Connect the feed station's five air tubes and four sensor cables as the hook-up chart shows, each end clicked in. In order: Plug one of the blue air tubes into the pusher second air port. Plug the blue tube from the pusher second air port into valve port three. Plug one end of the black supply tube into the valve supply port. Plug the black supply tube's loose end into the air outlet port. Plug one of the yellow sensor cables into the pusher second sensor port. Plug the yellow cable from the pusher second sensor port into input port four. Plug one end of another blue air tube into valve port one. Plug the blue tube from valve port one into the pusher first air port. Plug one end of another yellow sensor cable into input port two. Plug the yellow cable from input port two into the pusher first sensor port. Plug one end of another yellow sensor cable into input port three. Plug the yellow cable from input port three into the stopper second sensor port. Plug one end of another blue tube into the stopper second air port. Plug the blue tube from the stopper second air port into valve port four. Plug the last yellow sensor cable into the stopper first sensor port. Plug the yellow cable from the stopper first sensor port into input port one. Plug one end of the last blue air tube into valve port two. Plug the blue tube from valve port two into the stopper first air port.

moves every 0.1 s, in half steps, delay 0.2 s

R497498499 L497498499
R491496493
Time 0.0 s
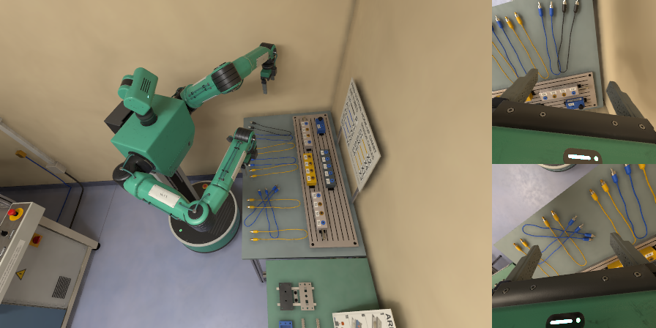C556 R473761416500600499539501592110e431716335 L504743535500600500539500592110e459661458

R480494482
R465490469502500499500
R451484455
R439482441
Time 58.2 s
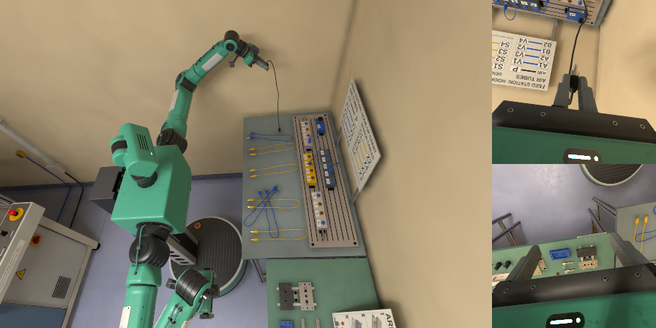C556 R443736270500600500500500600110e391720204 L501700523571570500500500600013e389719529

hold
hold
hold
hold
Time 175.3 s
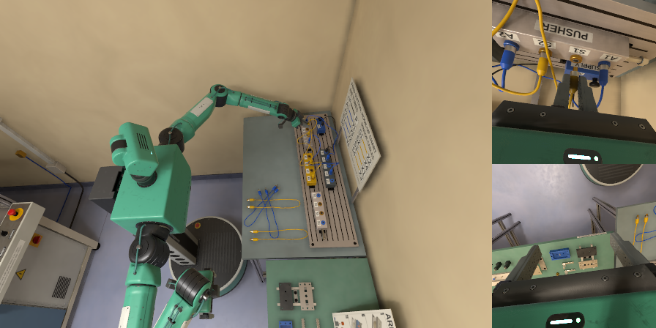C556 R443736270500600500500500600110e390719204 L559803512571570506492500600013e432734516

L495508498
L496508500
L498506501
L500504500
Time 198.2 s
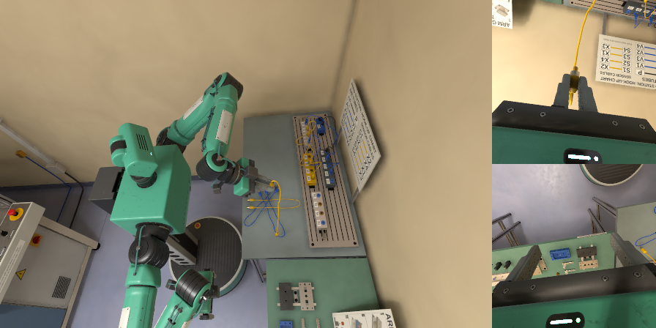C556 R443736270500600500500500600110e390719204 L500683344575566501500500600013e462658436

L499514509
L502532514
L508554520499500503500e514520518
L510570524
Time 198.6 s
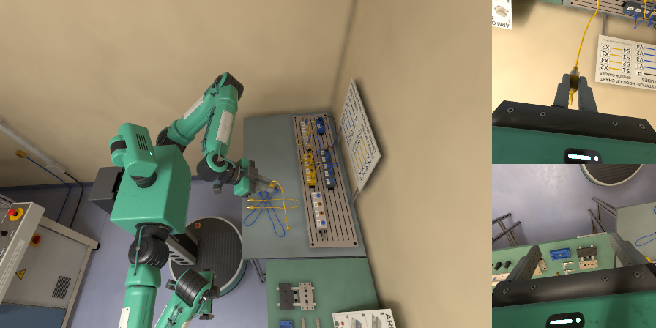C556 R443736270500600500500500600110e390719204 L500685345575566501500500600013e462658436

L512586530
L514598533501500502500
L515604535500500504500
L515602537500500504500e523550529
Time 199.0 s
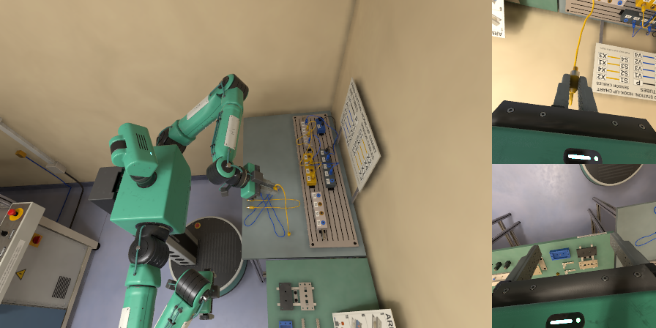C556 R443736270500600500500500600110e390718204 L503701350575567500500500600013e466664441

L518602538500500504500e519548531
L519600542e521552535
L525592550499500503500e518556544
L530586561e510554554
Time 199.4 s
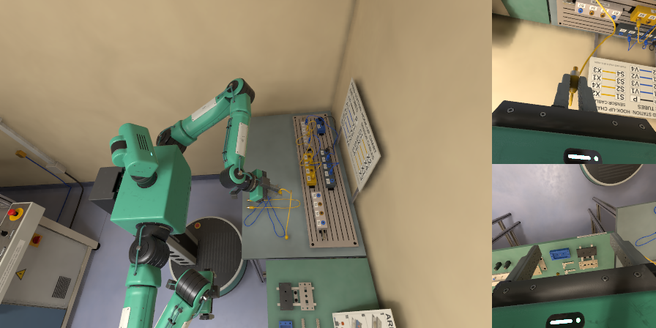C556 R443736270500600500500500600110e391719204 L507724357573569501499500600013e471675448

L536578572501500502500e502552562
L539570575501500502500e497552566
L540566576e491548568
L541566578e486546566
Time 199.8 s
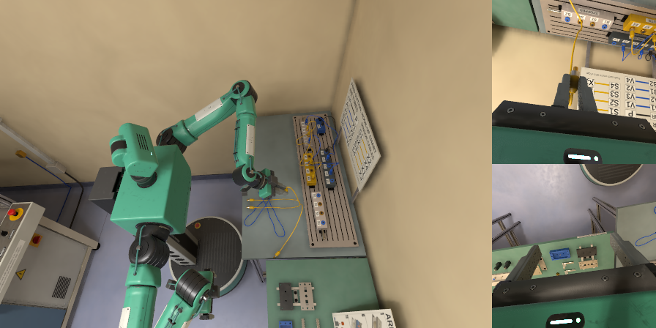C556 R443736270500600500500500600110e390719204 L515742370572570501499500600013e473686459

L543566578500500500500e484546565
L543566578e482546561
L543564578498500501500e480544556
L543566578e478544552
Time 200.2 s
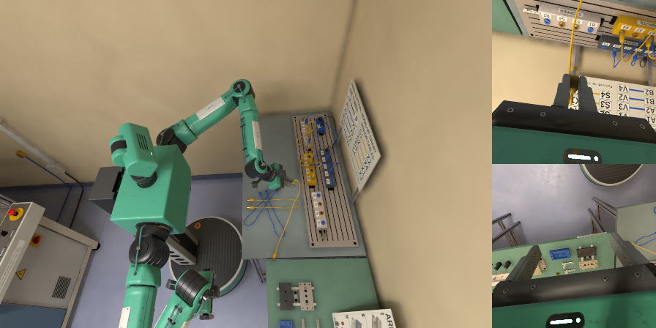C556 R443736270500600500500500600110e390719204 L525757386572570501499500600013e471696473

L543566578e478542546
L541564578500500500500
L543564578
L544564579
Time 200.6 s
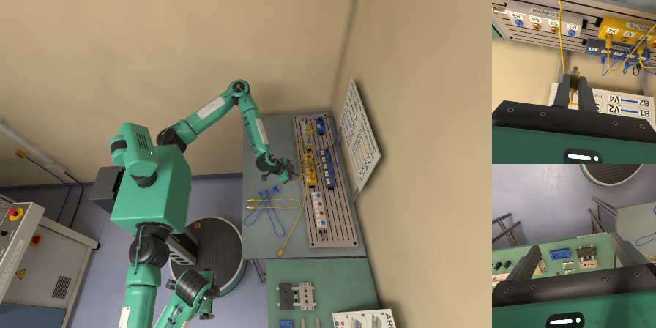C556 R443736270500600500500500600110e390719204 L535771402571570500499500600013e466705485

L544562581500500500500e480530530
L544558581
L544554581
L543552578
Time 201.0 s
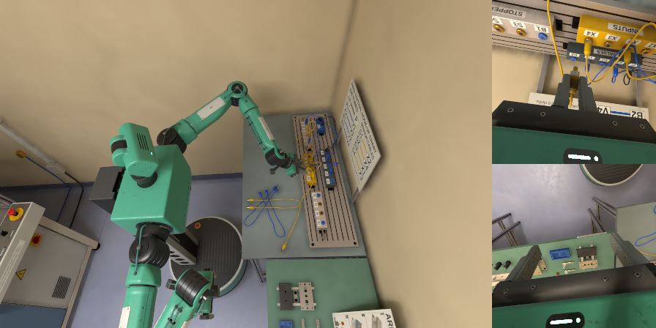C556 R443736270500600500500500600110e390719204 L546787421571571500500500600013e461714494

L534550562500500500500
L523550545e502524499
L513542527e505516496
L506528515
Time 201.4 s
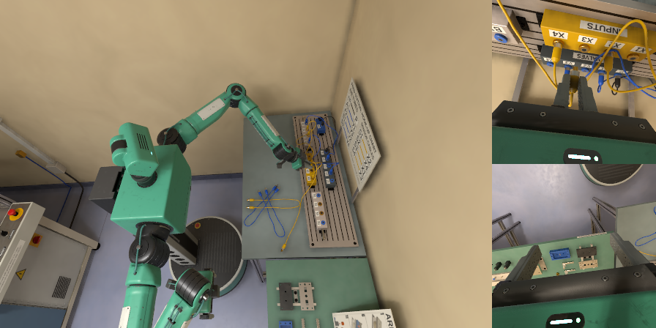C556 R443736270500600500500500600110e390719204 L554797433570571500500500600013e458719497

L500516506
hold
hold
hold
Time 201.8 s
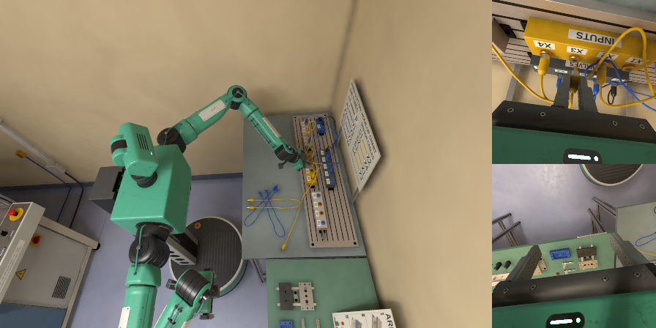C556 R443736270500600500500500600110e390719204 L555803436571571501500500600013e459722497

hold
hold
L499496498
hold
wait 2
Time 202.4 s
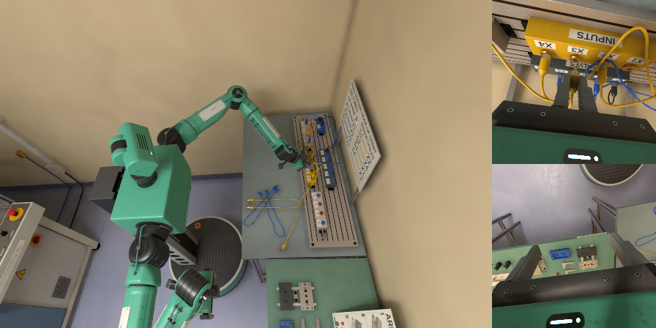C556 R443736270500600500500500600110e390719204 L555802436571571501499500600013e459722496

hold
hold
hold
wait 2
L496500502
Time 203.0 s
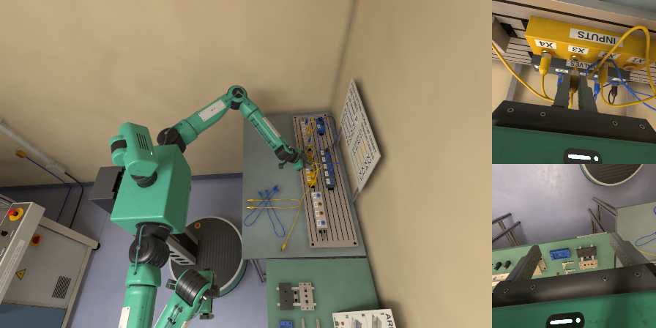C556 R443736270500600500500500600110e390719204 L555802436571571501499500600013e459722496

L498504501
L497508499
L497510499
L496510500
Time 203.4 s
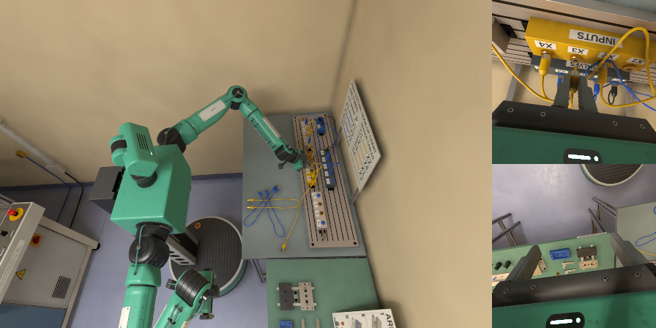C556 R443736270500600500500500600110e390719204 L555803436571571501499500600013e459723496

L496508500
L498506501
L501504502
L503502501
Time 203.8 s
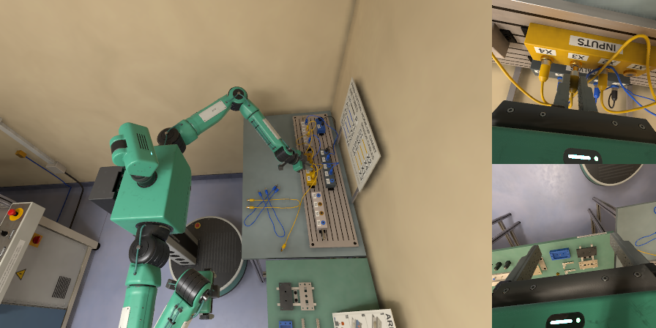C556 R443736270500600500500500600110e390719204 L555805435571571501499500600013e459724496

L503502501
L501504502
L498506501
L498510501
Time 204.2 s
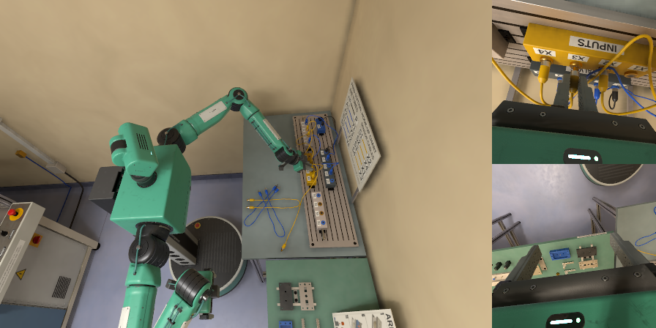C556 R443736270500600500500500600110e390719204 L556806436571571501499500600013e460725496

L498514501
L498516501499500503500
L498520501
L498522501
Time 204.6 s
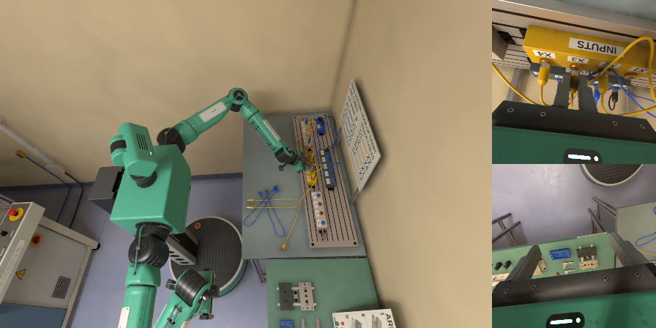C556 R443736270500600500500500600110e390719204 L556807436571570501499500600013e460726495

L498526501
L496524502
L496528502
L496532502
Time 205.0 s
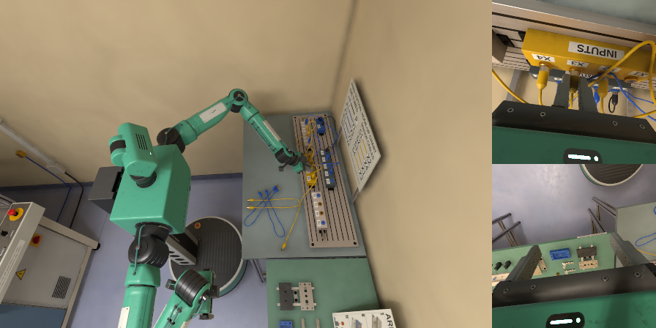C556 R443736270500600500500500600110e390719204 L556808436571570501499500600013e460727495

L496538502e507510491
L501502502499500503500e500500500
L499502503e500498500
hold
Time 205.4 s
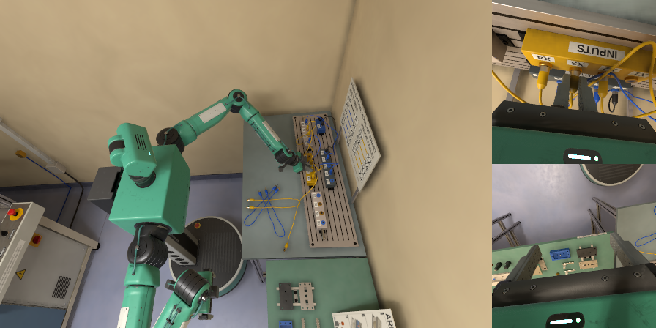C556 R443736270500600500500500600110e390718204 L556808435572569501499500600013e460728495

hold
hold
hold
L496498502502500504500
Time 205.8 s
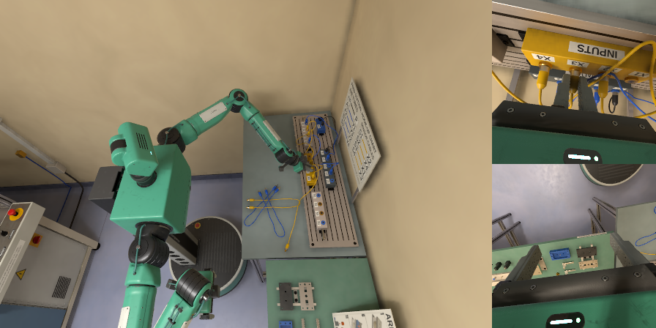C556 R443736270500600500500500600110e390718204 L556808436571570500499500600013e459727495

L496496502
hold
L496500502
hold
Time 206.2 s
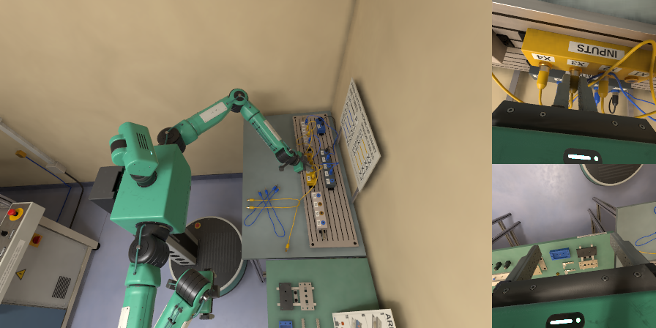C556 R444736270500600500500500600110e390718204 L556808435570571501499500600013e460726495

hold
hold
hold
hold
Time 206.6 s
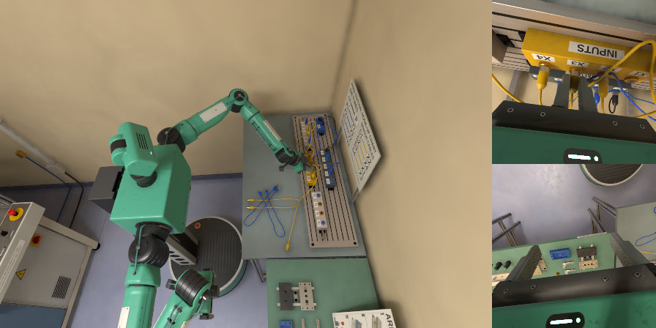C556 R443736270500600500500500600110e390718204 L556808435571571501499500600013e460727495

hold
hold
hold
hold
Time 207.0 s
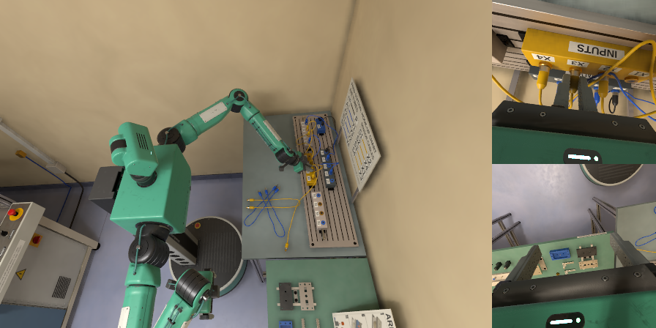C556 R443736270500600500500500600110e390718204 L556808435571571501499500600013e460727495

hold
hold
hold
hold
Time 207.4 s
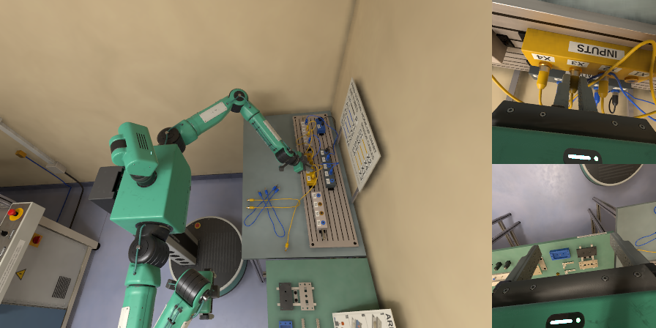C556 R443736270500600500500500600110e390718204 L556808435571571501499500600013e460727495

hold
hold
hold
hold
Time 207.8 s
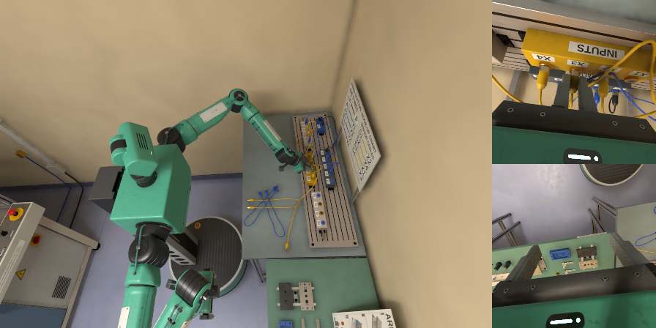C556 R443736270500600500500500600110e390718204 L556808435571571501499500600013e460727495

hold
hold
hold
hold
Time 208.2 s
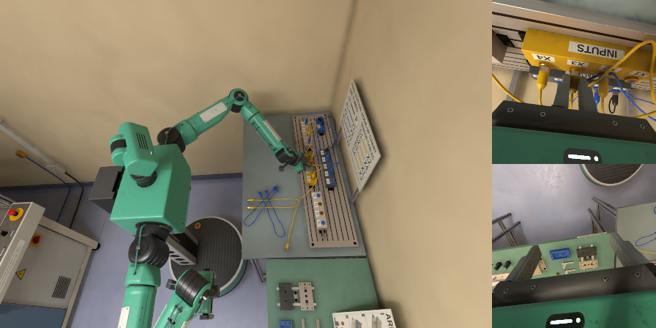C556 R443736270500600500500500600110e390718204 L556808435571571501499500600013e460727495

hold
hold
hold
hold
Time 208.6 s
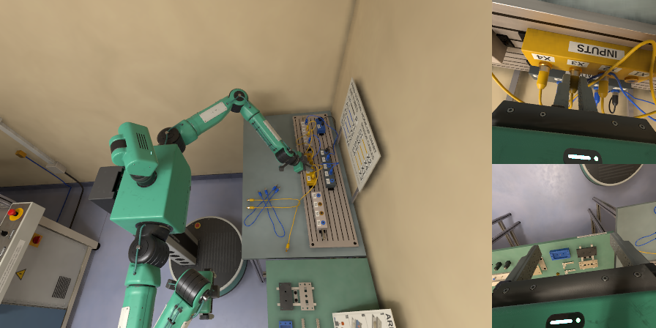C556 R443736270500600500500500600110e390718204 L556808435571571501499500600013e460727495

hold
hold
hold
hold
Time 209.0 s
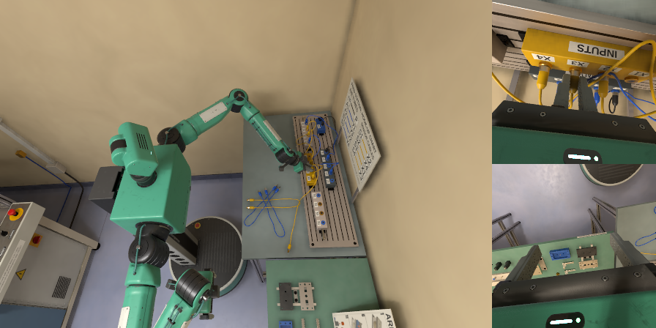C556 R443736270500600500500500600110e390718204 L556808435571571501499500600013e460727495

hold
hold
hold
hold
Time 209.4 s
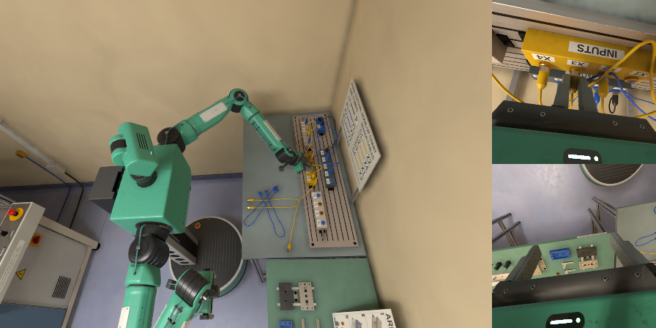C556 R443736270500600500500500600110e390718204 L556808435571571501499500600013e460727495

hold
hold
hold
hold
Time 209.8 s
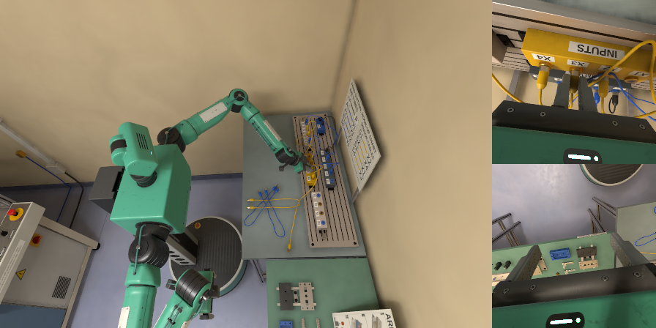C556 R443736270500600500500500600110e390718204 L556808435571571501499500600013e460727495

hold
hold
hold
hold
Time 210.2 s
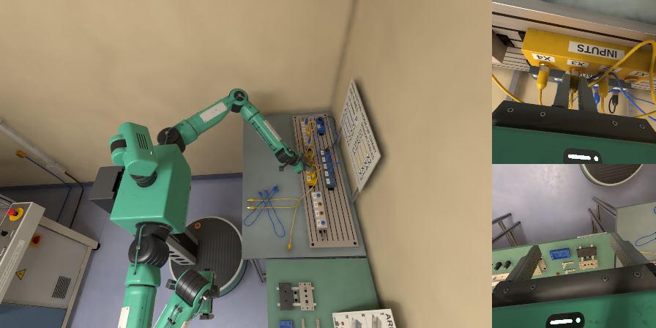C556 R443736270500600500500500600110e390718204 L556808435571571501499500600013e460727495

hold
hold
hold
hold
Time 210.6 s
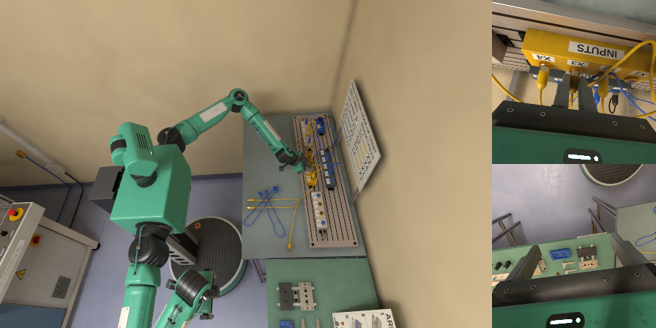C556 R443736270500600500500500600110e390718204 L556808435571571501499500600013e460727495

hold
hold
hold
hold
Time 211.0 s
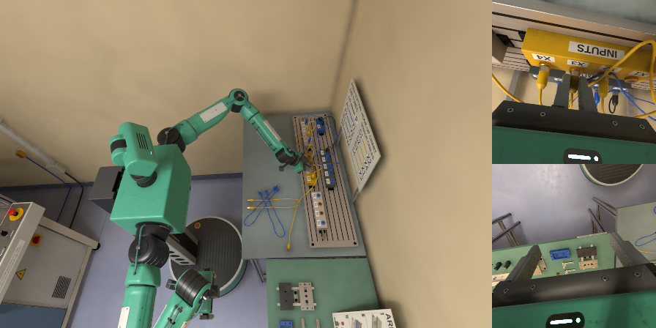C556 R443736270500600500500500600110e390718204 L556808435571571501499500600013e460727495

hold
hold
hold
hold
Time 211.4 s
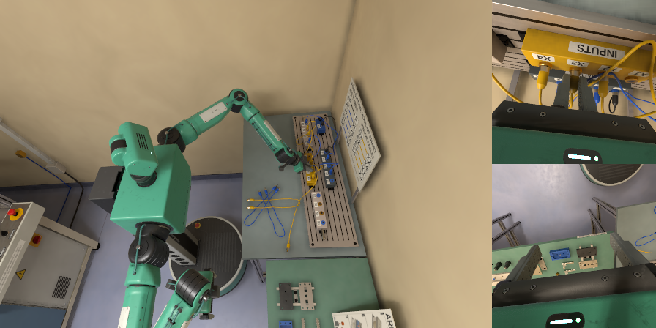C556 R443736270500600500500500600110e390718204 L556808435571571501499500600013e460727495

hold
hold
hold
hold
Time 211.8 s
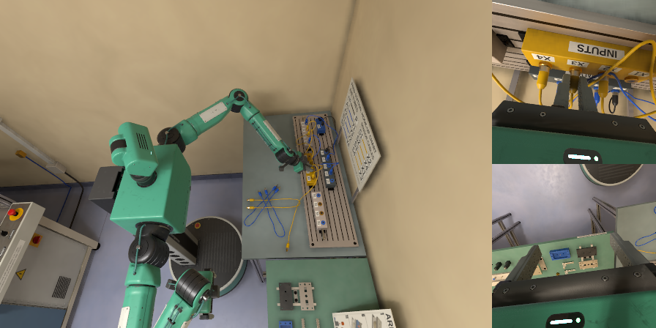C556 R443736270500600500500500600110e390718204 L556808435571571501499500600013e460727495

hold
hold
hold
hold
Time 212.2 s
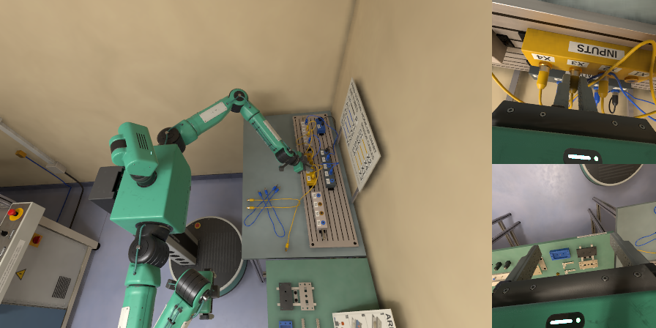C556 R443736270500600500500500600110e390718204 L556808435571571501499500600013e460727495

hold
hold
hold
hold
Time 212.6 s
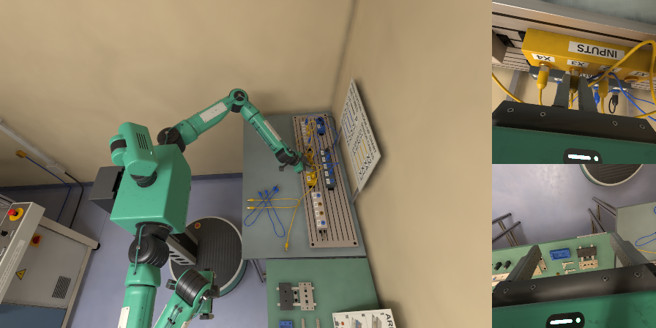C556 R443736270500600500500500600110e390718204 L556808435571571501499500600013e460727495

hold
hold
hold
hold
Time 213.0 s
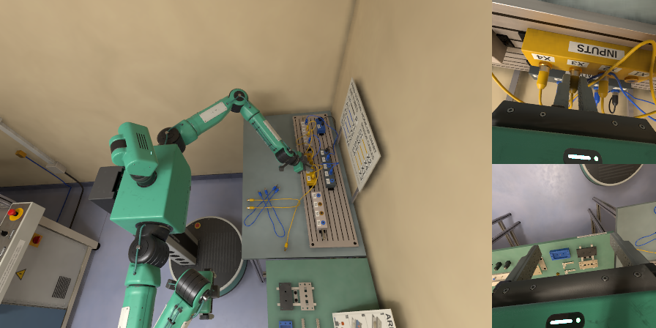C556 R443736270500600500500500600110e390718204 L556808435571571501499500600013e460727495

hold
hold
hold
hold
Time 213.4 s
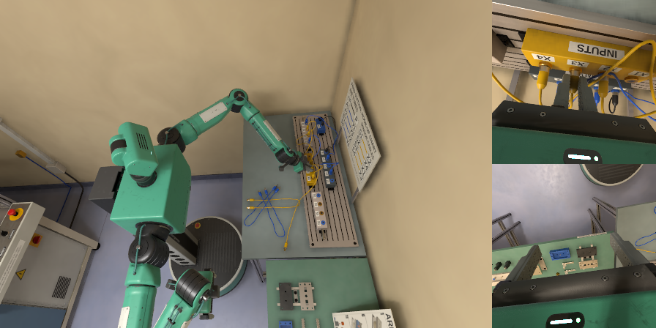C556 R443736270500600500500500600110e390718204 L556808435571571501499500600013e460727495

L494500502500500500518
L494498500
L486488502
L477472501501500502500
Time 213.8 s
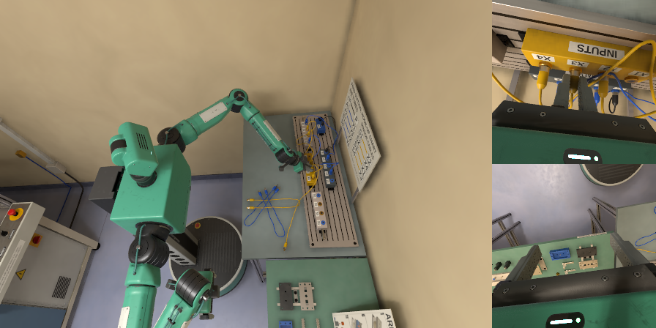C556 R443736270500600500500500600110e390718204 L556808436571571501499500600022e460727495

L463456500500500504500
L452444500500500506500
L443432498500498511500e475454523
L437422494500498515500e476444521
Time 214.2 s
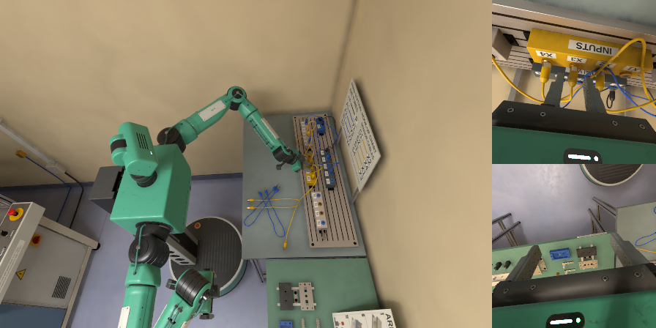C556 R443736270500600500500500600110e390718204 L551803436569572501499500600031e457724498

L440426480498492522500e493446503
L448440463499486529500e516450481
L463466448498480531500e540464455
L476486436497476529500e555476438
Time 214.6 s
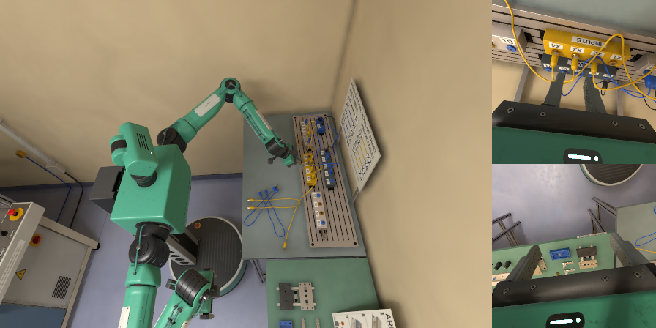C556 R443736270500600500500500600110e390718204 L539788434562579502497500600031e452713503

L483498431496474528500e560488430
L485500433494472528500e554492432
L485502433492472527500
L485502433491474525500
